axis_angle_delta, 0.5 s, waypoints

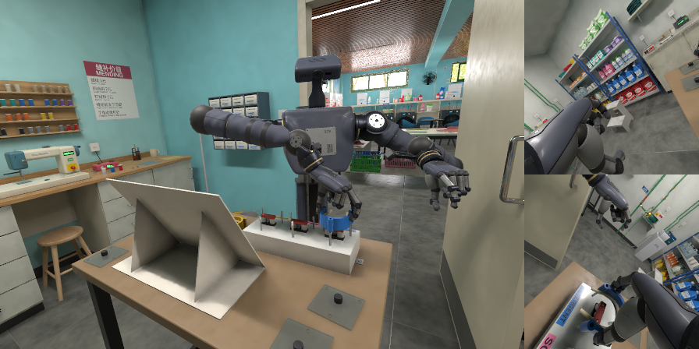R 493 -45 134, 2 -1 -100, 53 85 0, 78, tips 15 -3 125, 23 91 127, 6 89 125, -10 43 56, -22 42 51. L 537 218 152, 46 -6 -89, -88 12 -46, 41, tips 15 -8 117, 15 -85 119, 6 -43 74, -10 -40 66, -21 -39 59. Base. Camera 1115 -228 415, -97 -2 -25, -1 100 -7

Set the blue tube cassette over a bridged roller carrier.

right position: 0.0 -0.1 -0.9; gripper: 6.2; thumb: -0.1 1.2 0.1; index: 0.0 -0.2 0.0; middle: 0.0 -1.3 -0.2; ring: 0.0 -0.1 0.0; little: 0.1 0.0 0.0
left position: 0.0 0.0 0.0; gripper: 4.1; thumb: 0.0 0.0 0.0; index: 0.0 0.0 0.0; middle: 0.0 0.0 -0.1; ring: 0.0 0.0 0.0; little: 0.0 0.0 0.0
base: 0.0 0.0 0.0
